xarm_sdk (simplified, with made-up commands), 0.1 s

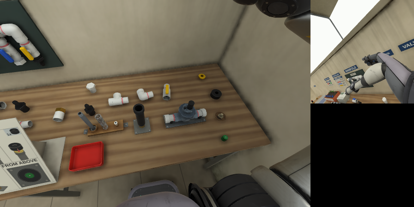R 370 -2 617, 4 100 0, 98 -4 19, 81, tips 13 -10 103, 18 89 104, 3 90 105, -11 90 102. Base. Head -9 55. Camera 121 -14 623, 56 -9 -82, -16 -99 0
arm.set_servo_cartesian([370.4, -2.5, 616.9, 91.2, -79.1, 176.3])
arm.set_gripper_position(850)
arm.move_thumb(12.5, -10.4, 103.3)
arm.move_index(17.8, 89.0, 104.3)
arm.move_middle(3.3, 89.6, 105.3)
arm.move_ring(-10.6, 89.9, 102.2)
base.move(0.0, 0.0, 0.0)
head.move(-9.2, 55.5)

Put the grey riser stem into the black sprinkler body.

arm.set_servo_cartesian([370.6, -2.5, 616.9, 91.3, -79.2, 176.2])
arm.move_index(15.8, 89.0, 104.3)
arm.move_middle(3.3, 76.6, 105.3)
arm.move_ring(-10.5, 82.9, 103.2)
base.move(-0.2, 0.0, 0.0)
